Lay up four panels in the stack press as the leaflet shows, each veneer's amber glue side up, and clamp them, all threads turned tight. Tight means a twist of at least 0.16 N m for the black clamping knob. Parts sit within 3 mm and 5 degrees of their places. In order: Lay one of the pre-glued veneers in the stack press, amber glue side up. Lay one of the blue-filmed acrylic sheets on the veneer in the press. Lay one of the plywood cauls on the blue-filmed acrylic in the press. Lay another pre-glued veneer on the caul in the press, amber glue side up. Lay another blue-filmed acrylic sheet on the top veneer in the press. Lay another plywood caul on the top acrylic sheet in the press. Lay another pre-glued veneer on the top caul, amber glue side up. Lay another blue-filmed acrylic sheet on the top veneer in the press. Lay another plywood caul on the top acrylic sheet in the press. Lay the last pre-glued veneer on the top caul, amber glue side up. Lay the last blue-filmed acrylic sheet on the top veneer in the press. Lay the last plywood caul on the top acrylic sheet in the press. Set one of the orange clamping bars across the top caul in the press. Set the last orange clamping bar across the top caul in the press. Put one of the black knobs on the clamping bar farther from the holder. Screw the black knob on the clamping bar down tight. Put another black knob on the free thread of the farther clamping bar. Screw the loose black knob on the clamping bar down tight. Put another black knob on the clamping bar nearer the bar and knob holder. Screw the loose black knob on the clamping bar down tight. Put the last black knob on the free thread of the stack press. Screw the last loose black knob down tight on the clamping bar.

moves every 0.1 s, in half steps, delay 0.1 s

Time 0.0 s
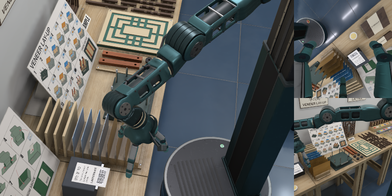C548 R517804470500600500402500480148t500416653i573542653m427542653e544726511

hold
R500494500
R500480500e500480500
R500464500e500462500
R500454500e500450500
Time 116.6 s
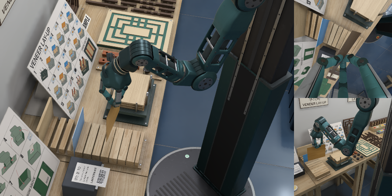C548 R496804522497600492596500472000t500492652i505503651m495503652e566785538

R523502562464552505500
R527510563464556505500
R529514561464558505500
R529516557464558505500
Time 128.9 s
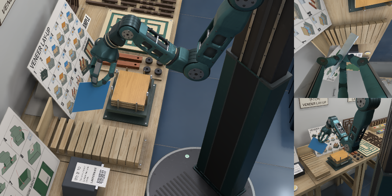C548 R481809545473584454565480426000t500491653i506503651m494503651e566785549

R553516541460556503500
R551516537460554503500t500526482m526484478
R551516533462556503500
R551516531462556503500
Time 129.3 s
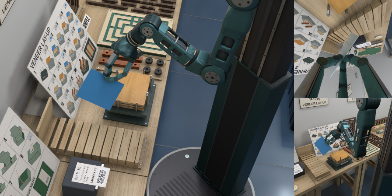C548 R491812554450568446532457416000t500491652i506503651m494503651e583788547

R552514527460556505500m525484479
R550514525460556505500
R550514523462556503500
R548514521462556503500
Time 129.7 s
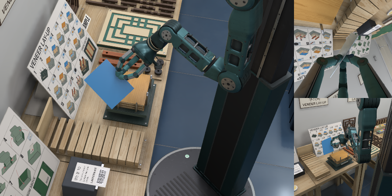C548 R501814561428551454500433426000t500491652i506503651m494503651e597787538

R548516517460556503500
R546516517460556505500
R544516517462556505500
R544520517462556503500i473484476m525485479
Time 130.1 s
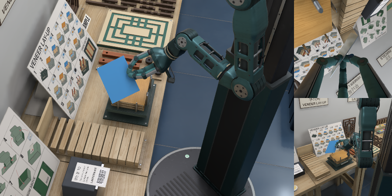C548 R511817566411539475476415453000t500491652i506503651m494503651e606784527

R542524519462556503500
R538526519468552503500i473484476m525485480
R534526517472544501500
R526522514480532500500
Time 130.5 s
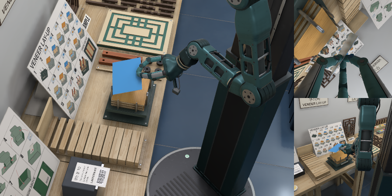C548 R519821570406533503467406489000t500491652i506503651m494503651e611780517

R514516510488522500500
R506508504494510498500
R502504502i473484475m524485480
R500500502500500500500
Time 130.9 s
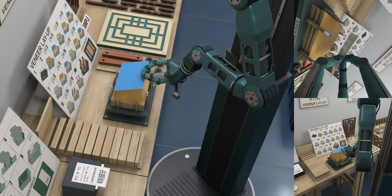C548 R523825573408535515465406505000t500491652i506503651m494503651e612779515

Ri473484475m524485480
Ri473483475m524485481
hold
hold
R498508500i473483475m524485481
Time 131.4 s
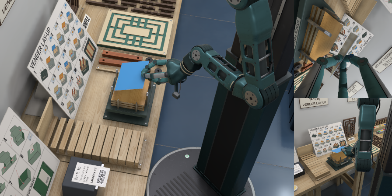C548 R523825573408535515465406505000t500491652i506503651m494503651e612779515

R498516500500500498500i472483475m524485481
R496528500498500496500m524485481
R494534500498500494500i472483474m523485481
R496536500i472483474m523485481
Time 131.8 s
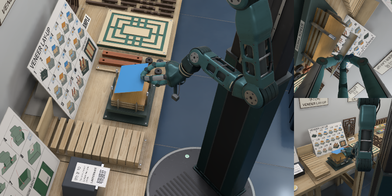C548 R522830573408537515464407506000t500491652i505503651m494503651e612779516

R498530500500500496500i472483474m523485481
R500520500i472483474m523485482
R500508500t500521487i478486482m518488487
R500504500t500507496i492495495m506496496
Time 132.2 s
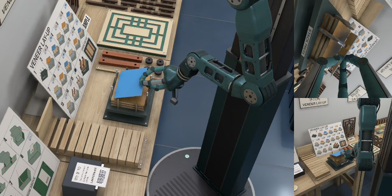C548 R522835573409539515461408506000t500491652i505503651m494503651e611780519

Rt500499500i501500500m499500500
R500502500t500499500
Rt500499500i501501500m499501500
Rt500499499i502501499m498501499
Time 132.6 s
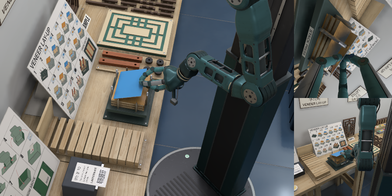C548 R522836573409539515461408506003t500488653i507504651m492504652e611780519

Rt500497499i503501499m497502499
hold
hold
hold
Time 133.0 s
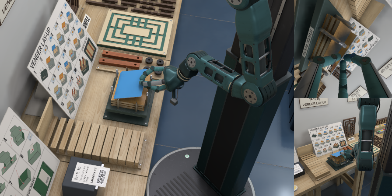C548 R522836573409539515461408506009t500485652i510506650m490506651e611780519

hold
R504502498
R508506498
R518512496
R528514495
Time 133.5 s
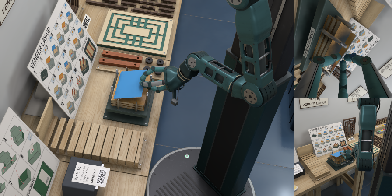C548 R523836573409539515461408506010t500484652i510506650m489506651e611780518

R536504493498500498500
R540488493498500492500
R534466493500496486500i501501501m498501501
R522450494504488482500t500497500i505503502m495503501
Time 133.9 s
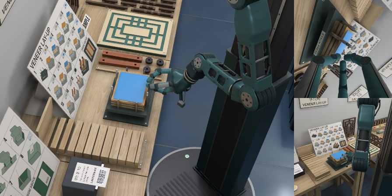C548 R530837572410542515459409507010t500485652i510506650m489506651e608778511

R496450496510472482500t500496500i506504502m494503501
R470460497518456484500
R442478497528440491500
R422494497534428497500i502501500
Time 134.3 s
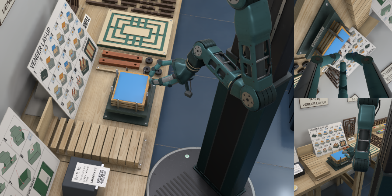C548 R530827570414552502448415491020t500481652i515509652m484509652e609779514

R408502492538422499500
R404500488540422499500
R400496482542422501500
R398494480542424501500
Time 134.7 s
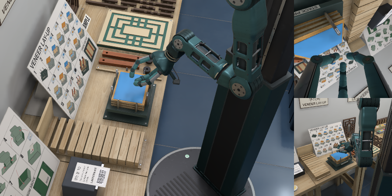C548 R512827567423557471465425444022t500481652i517510652m483510652e602786533

R394494476544424501500
R393492470546426501500
R389492464548426499500
R389490460548428499500
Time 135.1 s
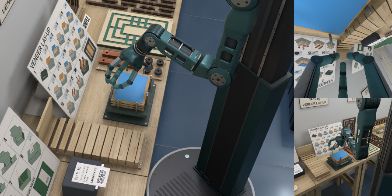C548 R491826561445569453507448415022t500481652i517510652m483510652e584788546

R389490454550430499500
R391492446552430499500
R393492440552430499500
R395494438554432499500
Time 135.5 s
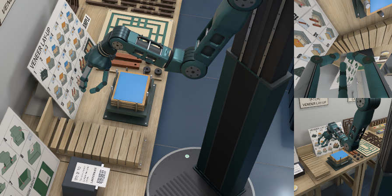C548 R468825551469586459553480418022t500481652i517510652m483510652e559783550

R399500434554434501500
R405506430554434503500
R419510436550438503500
R433512445542446505500
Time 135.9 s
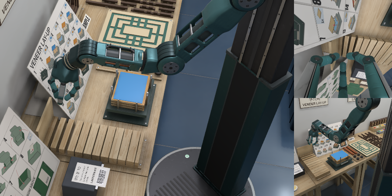C548 R447825537484597484587507451022t500481652i517510652m483510652e538773542

R455512461530462505500
R474510478518476504500
R490508492
R498504498
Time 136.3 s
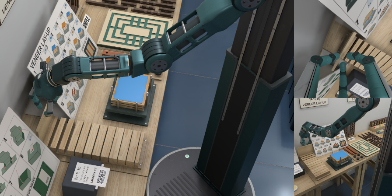C548 R436827528483599503597517483022t500481652i517510652m483510652e528764535

R500500502500500500500
hold
hold
hold
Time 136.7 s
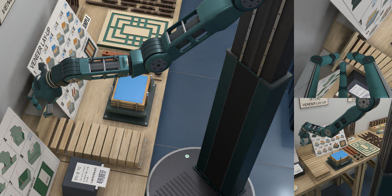C548 R436827528483598504597518484022t500481652i517510652m483510652e527763534

R502508500
R502514500
R500522500
R498526500498500502500
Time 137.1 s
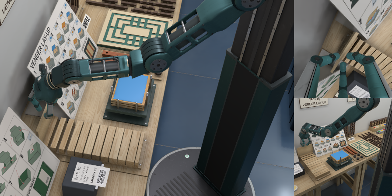C548 R436829528483598504597518484022t500481652i517510652m483510652e527763535

R500530502
R500528502t500502500i498499500m502499500
R500516500t500504500i496498500m504498500
R500508500t500504500
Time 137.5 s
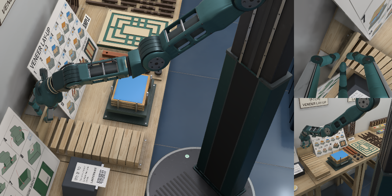C548 R436835528482598503597518484021t500482652i516509652m484509652e526761535

Rt500504500i496498500m504498500
Rt500499500i496498500m504497500
R500502500t500499500i496497500m505497500
Ri495497500m505497500
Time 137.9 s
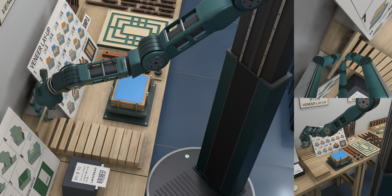C548 R436836528482598503597518484014t500483653i512507653m488507653e525761534

Ri495497500m505497500
Ri495497499m506497499
Ri494497499m506497499
Rt500511495i488493492m513493492
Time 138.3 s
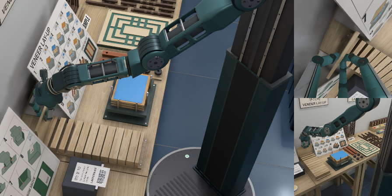C548 R436836528482598503597518484008t500481653i508505653m492504654e525761534

Rt500521489i478487483m523487482
R500494498500500496500t500528484i471483473m530483472
R498482498498500492500i472484475m529483473
R494462496498500488500i472484475
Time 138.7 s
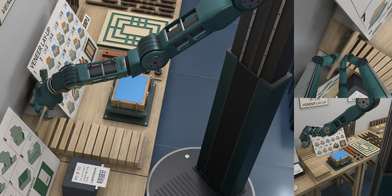C548 R437835528485599503597516484003t500483653i505503651m495503652e525760534

R494444496496500486500
R504426492496500486500
R518414492498500488500
R542416493496502492500
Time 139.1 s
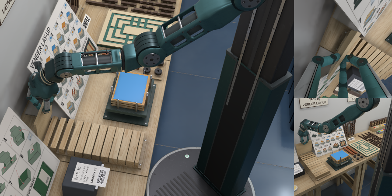C548 R437823527494600501599506484003t500483652i505503651m495503652e522757534

R560424495494506498500
R572446507488514500500
R572466521480524500500
R565486541468536501500
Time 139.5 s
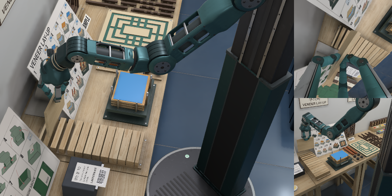C548 R449809527495600495597503477003t500484652i505503651m495503652e531767536

R555500555460544501500
R553508563456550503500
R553510561456552503500
R557512557456552503500
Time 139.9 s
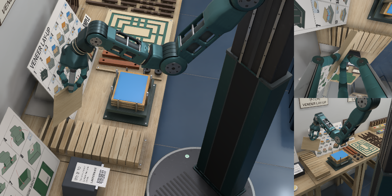C548 R460809538487594469585494447003t500484652i505503651m495503652e543776545

R557512553456550503500
R559512549458552503500
R559512547458552503500
R561514543458552503500
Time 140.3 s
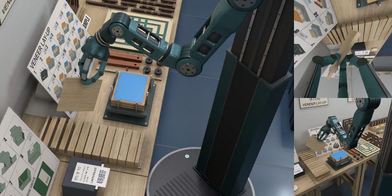C548 R472811549469580449560474424003t500484652i505503651m495503652e558783551

R561514539458552503500
R561514535460554503500
R561512531460554503500
R562512527460554501500
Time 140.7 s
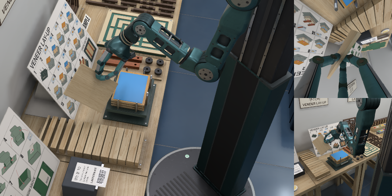C548 R484813557446562443529451418003t500484652i505503651m495503652e576787550

R562512525460554501500
R560512523460554503500
R560512519460554503500
R558510517460552503500
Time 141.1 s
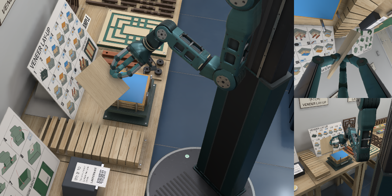C548 R496815563424546453499428431003t500484652i505503651m495503652e591788542

R558510515460554503500
R558512513460554501500
R556512513462554501500
R556512515464556501500
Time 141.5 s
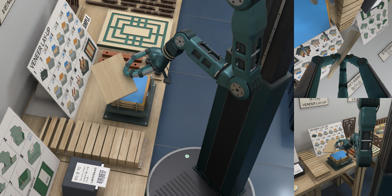C548 R508817567409534475477411460003t500484652i505503651m495503652e603785530

R558516515464556499500
R554518513468552499500
R548518513474546498500
R536514511482534498500
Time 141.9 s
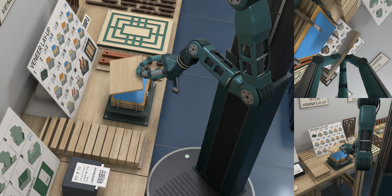C548 R520821571405532504467406494002t500484652i505503651m495503652e609781518

R524510508488522498500
R512506504494510498500
hold
hold
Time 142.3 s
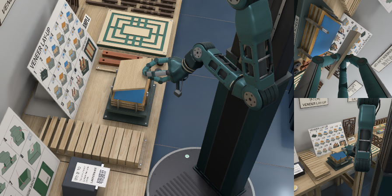C548 R524823573408535515465406506002t500484652i505503651m495503652e611778513

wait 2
R498506500
R498516500502502500500
R500530498502502502500
R502542498502500504500
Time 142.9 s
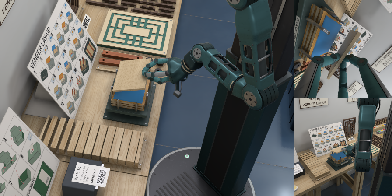C548 R524824573408535516465406505002t500484652i505503651m495503652e611778514

R502546498502500508500
R502544498504500512500
R502536500502500512500
R502526500502502510500
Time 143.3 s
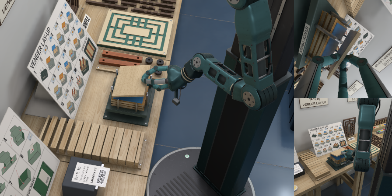C548 R524833573406530516471404504002t500484652i505503651m495503652e610779513

R502514500
R502508500t500520490i478487483m523487482
R502504500500500502500t500507497i492495495m508495495
R500502500t500499500i501500500m499500500
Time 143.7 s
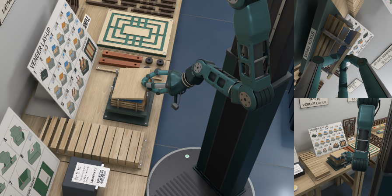C548 R524837573405525517475403503003t500484652i505503651m495503652e608779513

Rt500499500
Rt500499499i501501499m499501499
Rt500499499i501501499m499501499
Rt500498499i502501499m498501499
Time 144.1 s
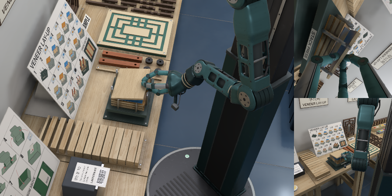C548 R524837573404524517476403503009t500480652i508504652m492504652e607779513

Ri502501500m498501500
hold
R502500500
R506502498
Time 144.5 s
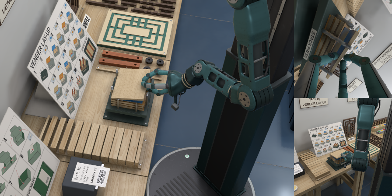C548 R524837573404524517476403503013t500478652i509505651m491505652e607779513

R512504498
R520506496500500498500
R528504495500500496500
R530500493498498486500
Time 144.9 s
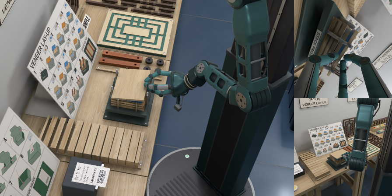C548 R528838572405525517475403503013t500478652i509505651m491505652e605779510

R530494495494498476500i502501500m499501500
R528480497493498468500t500501501i505503501m494503501
R522466498491500464500t500502501i505503501
R514452500493500470500t500503500
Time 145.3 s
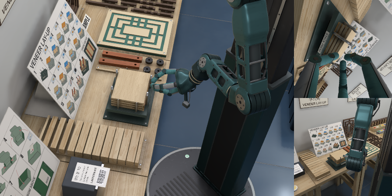C548 R534836571411543515457410506017t500479652i512507652m488507652e604777506

R508446500496500478500t500503500m498501500
R504452500498500488500i501501500
R500466500498500494500
R498482500
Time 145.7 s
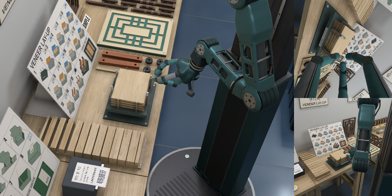C548 R536826571418556514445417509019t500482653i515509652m485509653e610777510

hold
hold
hold
B496500500
B483500500
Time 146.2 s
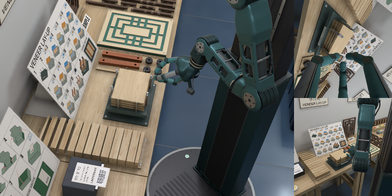C548 R536825571418556513444417509019t500482653i515509652m485509653e610777511

B467500500
B457500500
B458500500
B467500500
